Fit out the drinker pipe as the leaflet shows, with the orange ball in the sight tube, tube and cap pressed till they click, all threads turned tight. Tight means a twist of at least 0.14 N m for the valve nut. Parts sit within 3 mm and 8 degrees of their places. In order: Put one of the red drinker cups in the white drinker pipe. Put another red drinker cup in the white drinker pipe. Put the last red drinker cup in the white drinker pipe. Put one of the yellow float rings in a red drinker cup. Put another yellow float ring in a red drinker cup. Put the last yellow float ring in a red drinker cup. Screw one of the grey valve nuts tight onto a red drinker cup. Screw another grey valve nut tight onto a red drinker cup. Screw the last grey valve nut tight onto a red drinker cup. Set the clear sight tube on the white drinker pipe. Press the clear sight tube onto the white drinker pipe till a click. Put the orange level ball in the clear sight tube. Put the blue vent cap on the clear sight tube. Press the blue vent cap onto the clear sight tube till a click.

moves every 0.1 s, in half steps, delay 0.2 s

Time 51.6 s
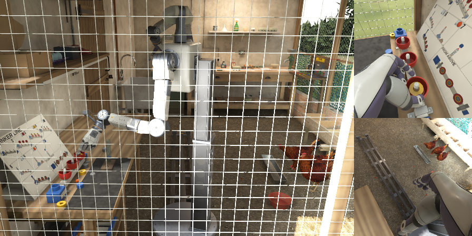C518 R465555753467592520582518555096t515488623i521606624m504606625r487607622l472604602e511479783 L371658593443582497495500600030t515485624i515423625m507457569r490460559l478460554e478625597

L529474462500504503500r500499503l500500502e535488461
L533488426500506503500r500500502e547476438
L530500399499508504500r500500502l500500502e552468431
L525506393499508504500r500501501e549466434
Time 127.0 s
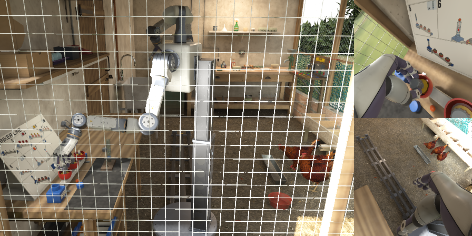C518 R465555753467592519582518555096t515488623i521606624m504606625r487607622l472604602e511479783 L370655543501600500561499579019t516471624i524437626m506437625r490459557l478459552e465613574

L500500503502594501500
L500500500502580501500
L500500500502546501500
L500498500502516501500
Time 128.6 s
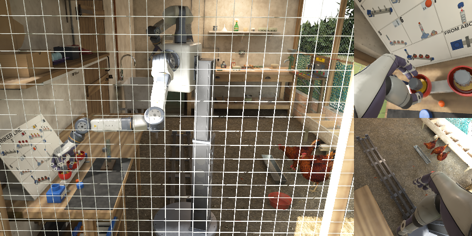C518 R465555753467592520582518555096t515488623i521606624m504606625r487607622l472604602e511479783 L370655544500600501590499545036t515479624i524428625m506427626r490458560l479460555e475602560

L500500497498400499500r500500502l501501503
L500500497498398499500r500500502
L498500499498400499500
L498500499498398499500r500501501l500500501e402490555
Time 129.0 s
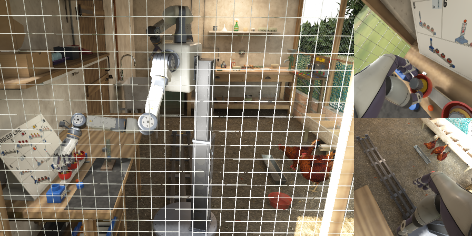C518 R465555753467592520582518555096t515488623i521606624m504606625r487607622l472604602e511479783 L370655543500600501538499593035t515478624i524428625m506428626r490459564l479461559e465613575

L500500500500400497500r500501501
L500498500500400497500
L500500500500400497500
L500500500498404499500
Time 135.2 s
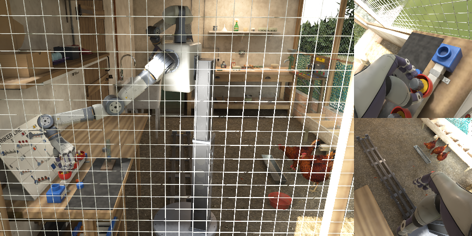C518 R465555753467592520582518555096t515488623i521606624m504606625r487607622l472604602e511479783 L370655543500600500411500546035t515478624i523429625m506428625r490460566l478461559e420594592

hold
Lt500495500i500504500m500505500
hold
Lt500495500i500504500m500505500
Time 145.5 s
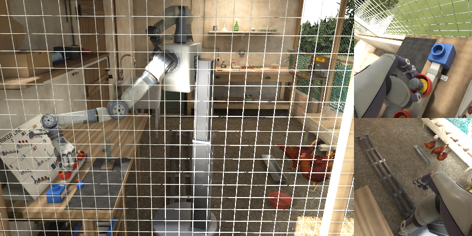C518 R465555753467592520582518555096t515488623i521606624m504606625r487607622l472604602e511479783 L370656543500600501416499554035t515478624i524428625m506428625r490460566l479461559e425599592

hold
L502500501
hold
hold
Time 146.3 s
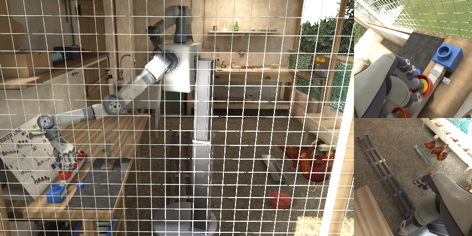C518 R465555753467592519582518555096t515488623i521606624m504606625r487607622l472604602e511479783 L370656543500600500411500546031t515476624i524431625m506430625r490460566l479461559e420594592

Lt500497500i500505500m500505500
Lt500497500i500505500m500505500
Lt500499500i499502500m500501500
Lt501493498i499504498m500503498r500500499l500500499
Lt501486496i498507497m499506497r500500497l500500497
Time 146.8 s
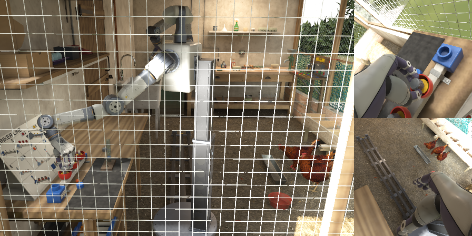C518 R465555753467592519582518555096t515488623i521606624m504606625r487607622l472604602e511479783 L370656543500600500411500546022t515474624i524436626m506436626r490460566l479461559e421594592

Lt501484495i499509497m499507496l501500497
L498500499500508500500t501484496m500508497r500500497
L500500500500528500500r500500497l501499498
L500500500500554500500l501500498
L498500499500582500500r500500497l500500498
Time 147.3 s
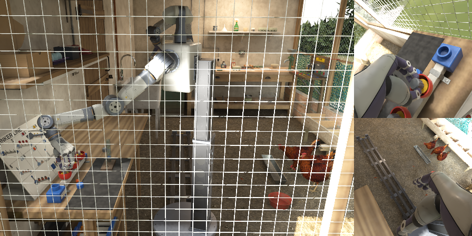C518 R465555753467592520582518555096t515488623i521606624m504606625r487607622l472604602e511479783 L370656543500600500412500548019t515471624i524437625m506437625r490460563l479461556e421594592

L498500499500602500500t501490497i498507498m499505498l500500498e605572474
L500500500500610500500m499506498r500499497l500500498
L500500500502610501500l500499498
L500500500502610501500m500505498r500499498
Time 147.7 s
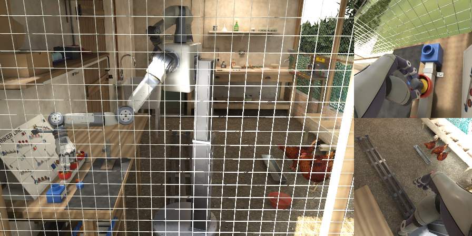C518 R465555753467592519582518555096t515488623i521606624m504606625r487607622l472604602e511479783 L370656543500600500451500587020t515471624i524437625m506437625r490460560l479460554e437609590

L499500502500608500500t501489497r500499498l500499499e602500433
L499500502500608500500t501487497i499508498m500506498l500499499
L499500502502608501500t501485496r500499499
L500500500502610501500i499509497m500507497r499498499
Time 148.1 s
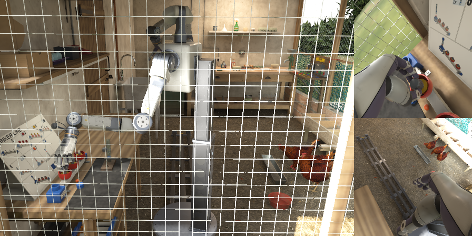C518 R465555753467592519582518555096t515488623i521606624m504606625r487607622l472604602e511479783 L370656543501600500530500595020t515472624i523436625m506437625r490459557l478459552e460613578

L499500502502606501500i499510497
L499500502502596501500t500486496m500508497
L500500503502582501500
L500498500502554501500
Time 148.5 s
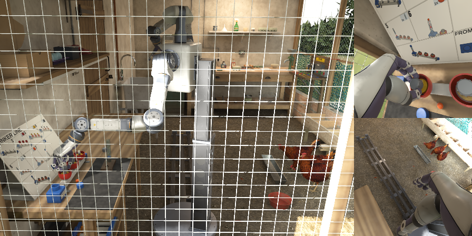C518 R465555753467592519582518555096t515488623i521606624m504606625r487607622l472604602e511479783 L370656543501600500590499544019t515471624i524436625m506437625r490457556l478458551e474604561

L500498500502522501500t502487497i498508498m500507498
Lt501490497i499506498m500505498
hold
Lt501491498i499505499m500504499
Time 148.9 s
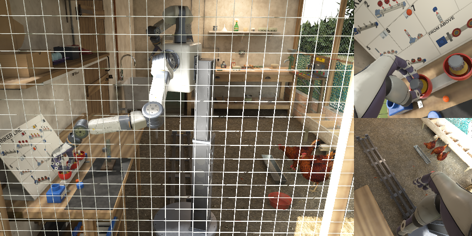C518 R465555753467592520582518555096t515488623i521606624m504606625r487607622l472604602e511479783 L370656543500600500600500504019t515472624i524437625m506437625r489457556l478458551e474595554

L500500503500498500500t500496499i499502499m500502499
L500500503500496500500t500501500i500499500m500499500
L502500501500492500500t500503500i500497500m500497500
L500500500500490500500t500504500i500496500m500496500
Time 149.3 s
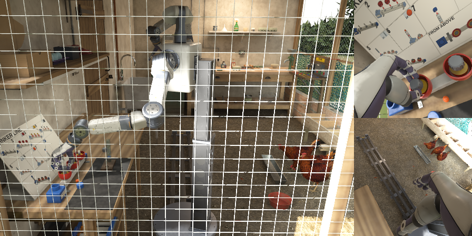C518 R465555753467592520582518555096t515488623i521606624m504606625r487607622l472604602e511479783 L370656543500600500600500505021t514473624i524436625m506436625r489457556l478458551e474595554

L500502500500466500500t501506500i500493500m500492500r500502504l500501503
L500500500500436500500t501503500r500501503
L500500500500416500500i500497500m501497500r500502506l501502506
L497498500500406500500r500500504
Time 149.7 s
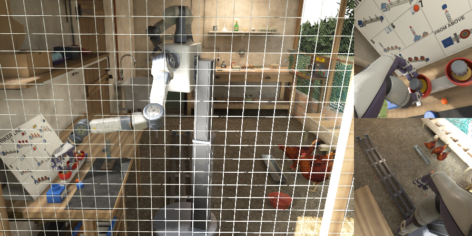C518 R465555753467592520582518555096t515488623i521606624m504606625r487607622l472604602e511479783 L370656543500600500597500524033t515478624i524430625m506430625r490458558l478459553e475597556

L497500500498402499500r500500504l500500503
L497500500498402499500r500500502l500500502
L500500500498400499500r500500502e424528566
L500500500500400497500
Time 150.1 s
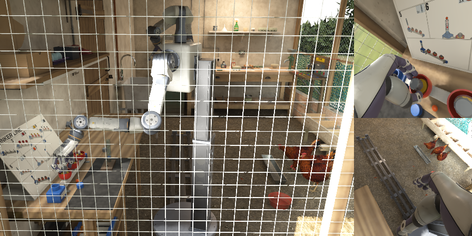C518 R465555753467592520582518555096t515488623i521606624m504606625r487607622l472604602e511479783 L370656543500600501559500580035t515478624i524428625m507428625r490459563l478460558e470610569

L500500500500402497500r500500501l501500501
L499500502500402497500r500501501
L499500502500402497500
L500500500500400497500r500501501
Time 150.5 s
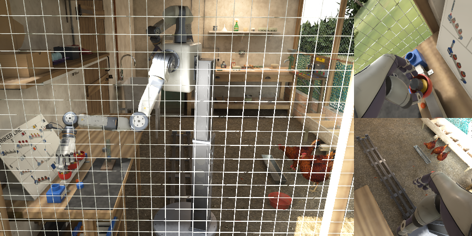C518 R465555753467592520582518555096t515488623i521606624m504606625r487607622l472604602e511479783 L370656543499600501490499600035t515478624i524428625m507428625r490459565l478461559e453613583

L500500500500404500500
L500500500500410500500
L500500500501424498500
L500498503501456498500
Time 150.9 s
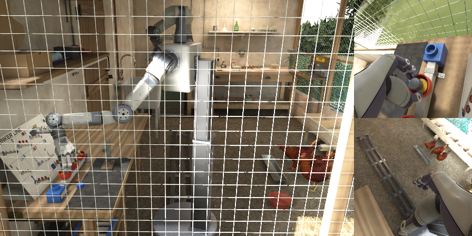C518 R465555753467592520582518555096t515488623i521606624m504606625r487607622l472604602e511479783 L370656543499600500427499569035t515478624i524428625m507428625r490460566l479461559e431605592

hold
hold
L501500498
hold
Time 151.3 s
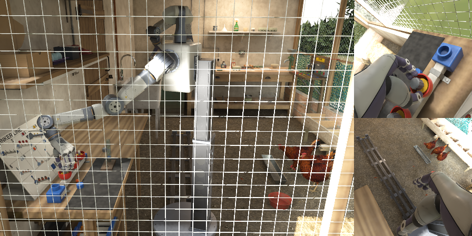C518 R465555753467592520582518555096t515488623i521606624m504606625r487607622l472604602e511479783 L370656544500600501411500546035t515478624i524428625m507428625r490460566l479461559e420593592

Lt500496501i500505500m500505500
hold
Lt500496500i500505500m500505500
Lt500495500i500505500m500505500
Lt500495500i500505500m500505500
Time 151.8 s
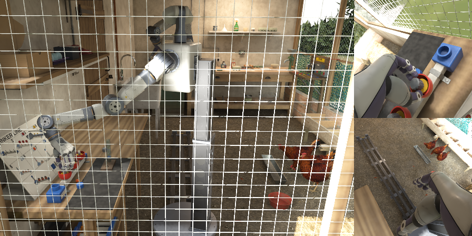C518 R465555753467592520582518555096t515488623i521606624m504606625r487607622l472604602e511479783 L370656543500600501411500546028t515475625i524432625m507432625r490460566l479461559e420593592

Lt500498500i500503500m500505500
Lt500494498i499503499m500503498
Lt501486496i499506498m499505497r500500497l500500498
Lt502479493i498509497m499508496
Lr500500497l501500497
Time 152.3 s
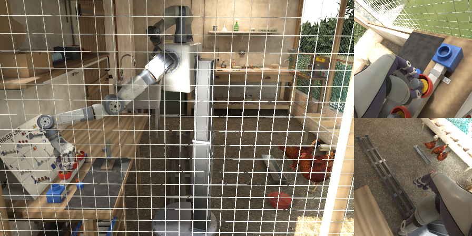C518 R465555753467592519582518555096t515488623i521606624m504606625r487607622l472604602e511479783 L370656543500600501411500546022t515473625i524436626m507436626r490460566l479461559e420593591

L500500500498506499500t502480494i499510497m500510497r500500497
L500500500500522500500t502481494i499511497m500510496l501499498
L500500500500546500500r500500497l501499498
L500500500499574502500e579574492
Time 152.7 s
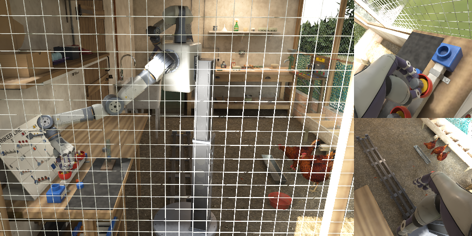C518 R465555753467592520582518555096t515488623i521606624m504606625r487607622l472604602e511479783 L370656543500600500412500548019t515471624i524436625m506436625r490460562l479461556e421594592

L500500500499596502500r500499497l500500498
L500500500500604500500
L500500500500604500500r500499498l500500498
L498500499502604501500
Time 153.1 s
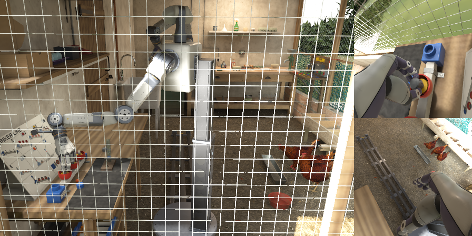C518 R465555753467592519582518555096t515488623i521606624m504606625r487607622l472604602e511479783 L370656543500600500446500584019t515471624i524437625m506437625r490460559l479460554e436608590

L498500499502606501500e601506434
L497500500500606500500t498480494m500508497r500499499l500499499
L496500502500602500500
L496500502502598501500t493480493r500499499
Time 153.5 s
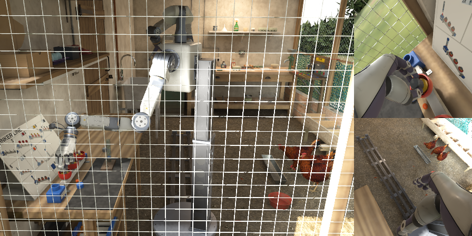C518 R466555753467592519582518555096t515488623i521606624m504606625r487607622l472604602e511479783 L370656543500600500521500598019t519471624i524436626m506438625r490459557l479460552e458613579

L498500503502592501500e553452430
L499500502502584501500t490482494r499499499l500499499
L499500502502580501500
L500500500502576501500t489483494m500510496
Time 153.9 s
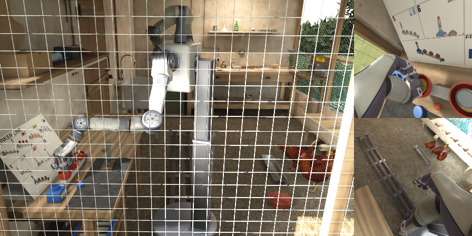C518 R465555753467592519582518555096t515488623i521606624m504606625r487607622l472604602e511479783 L370656543501600500580499560018t522470624i524436626m506437625r490458556l478459551e472606565

L501500498502564501500
L502498494500536500500t488484494i499505498
L503498492
hold
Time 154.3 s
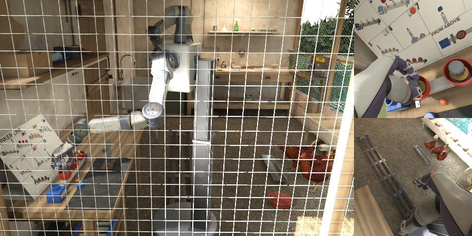C518 R465555753467592519582518555096t515488623i521606624m504606625r487607622l472604602e511479783 L369656545500600500600500509013t522468624i523441624m505436625r489457556l478458551e474595554

Lt487486494m501512495
Lt493491497i500503499m501508497
Lt498498500i500501500m500502500
Lt499502500i500499500m499499500
Lt498503500i500497500m499496500
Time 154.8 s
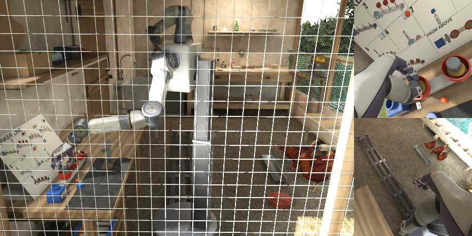C518 R465555753467592519582518555096t515488623i521606624m504606625r487607622l472604602e511479783 L370656545500600500600500504013t523467623i523441624m506436626r489457556l478458551e474594553

Lt497507500i500493500m500493499r500500501l500500501
Lt493511500i500488500m501491499r500501504l500502503
Lt493511501i499488501m501495500l501503504
Lt495505500i500494500r500502506l501501503
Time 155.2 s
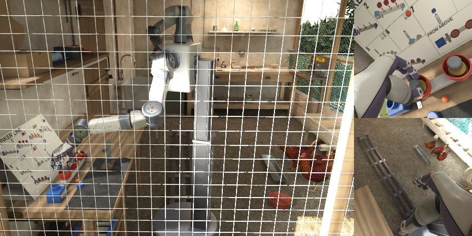C518 R465555753467592519582518555096t515488623i521606624m504606625r487607622l472604602e511479783 L370656544500600500600500504022t523471624i524436625m505432626r490457556l478458551e474594553

L500496503i500499500r500500504l501502503
L503476507500498500500t499499500r500499503l501502503
L507462522500494500500r500500502l501501503
L514468556500488500500r500500502
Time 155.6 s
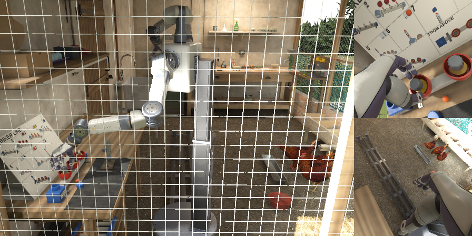C518 R465555753467592520582518555096t515488623i521606624m504606625r487607622l472604602e511479783 L370655544500600500600500504038t516480624i524426625m506427625r490459562l478460555e474594553

L522482587500484500500
L525490599500482500500r500501501l500499501
L526496602500480500500r500501501
L524498601500480500500l500500501
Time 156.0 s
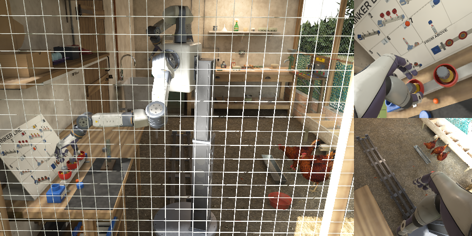C518 R465555753467592520582518555096t515488623i521606624m504606625r487607622l472604602e511479783 L373649554500600500599500512038t516480624i524426625m506427625r490459565l479462558e479595554

L524502601501482498500
L524502601501482498500
L526504602500482500500
L526506602500482500500
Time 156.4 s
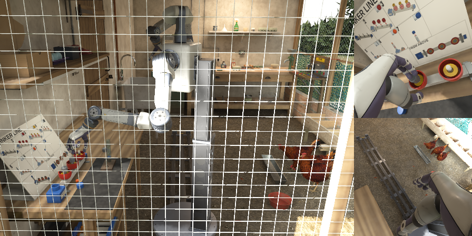C518 R465555753467592520582518555096t515488623i521606624m504606625r487607622l472604602e511479783 L378649576500600500597500526038t516479624i524426625m506427625r490460566l479461559e482605562

L524506601500482500500
L524508601500482500500
L526510602501480498500
L525512599501480498500e489536573
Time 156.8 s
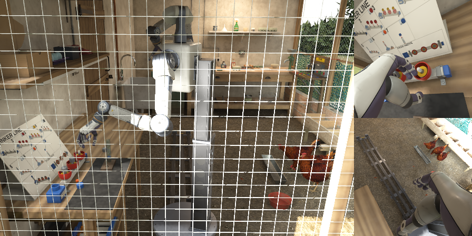C518 R465555753467592520582518555096t515488623i521606624m504606625r487607622l472604602e511479783 L384649598500600500592500539038t516479624i524426625m506427625r490460566l479461559e482616575

L525512599500482500500
L525516599500482500500
L523520595501482498500
L521526581500484497500e495518565
